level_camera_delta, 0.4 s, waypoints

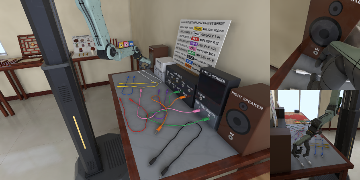R 69 472 1271, -7 96 29, 97 0 24, 10, tips 22 36 129, 23 76 131, 8 53 89, -13 48 80. Base. Camera 1310, -3 49 87, 100 6 0

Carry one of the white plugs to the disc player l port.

R493524533500499500499t500500500i500500500m500500500r500500500 B500500500
